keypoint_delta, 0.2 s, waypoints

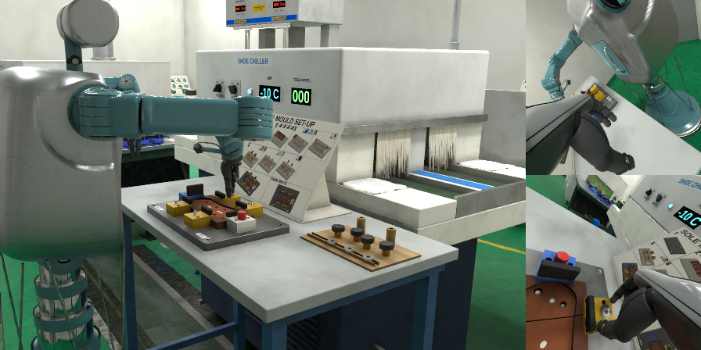R -92 379 1425, 0 100 0, 12 0 99, 22, tips 15 21 124, 15 73 125, 7 44 69. L -432 289 1634, 0 100 0, -40 0 92, 64, tips 15 -7 124, 21 -87 126, 4 -86 125. Base. Camera 442, 0 23 97, 100 -1 0

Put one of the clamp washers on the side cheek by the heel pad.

R501495499499500495501500503t500498501i500503500m499499505 L500500500498499504502499496t500500500i500500500m500500500 B500500500
